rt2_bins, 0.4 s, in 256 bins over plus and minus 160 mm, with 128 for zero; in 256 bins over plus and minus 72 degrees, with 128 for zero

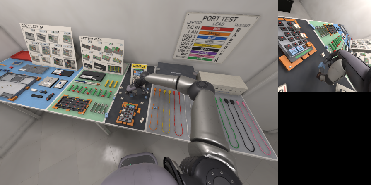R 539 -12 46, 0 -1 -100, 21 98 -1, 6, tips 14 24 91, 15 50 92, 6 36 57, -8 35 50. Base. Head -8 52. Camera 125 -12 608, 61 -8 -79, -14 -99 0

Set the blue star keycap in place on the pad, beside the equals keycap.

0 86 138 128 128 128 203 255 128 128 128 128 128 128 128 129 127 128 129 127 128 128 128 128 128
